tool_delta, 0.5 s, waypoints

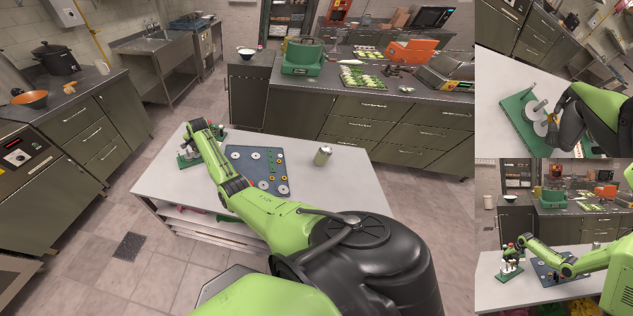R -212 564 557, 9 99 8, -70 0 72, 9, tips 18 29 107, 18 63 108, 6 45 63, -10 43 56. Head -28 49. Camera 633, 0 75 66, 100 0 0

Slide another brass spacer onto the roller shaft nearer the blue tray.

R501500509500500500497t500502499i501499500m500500500r500500500
